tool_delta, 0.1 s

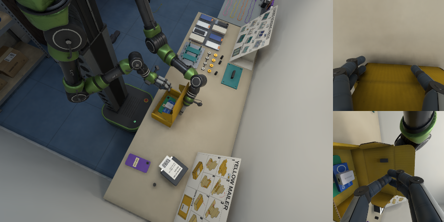R 73 819 455, 87 28 -40, 25 -96 -12, 0, tips 0 -2 144, 12 6 146, -12 6 146. L 201 979 411, 0 100 0, -51 0 -86, 100, tips 0 59 146, 12 -58 147, -12 -58 147. Base. Camera 1887, 7 93 36, 100 -8 0

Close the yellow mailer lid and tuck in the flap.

R494508497502498500501t500491502i500507501m500508501 L500500500500500500501t500500500i500500500m500500500 B500500500
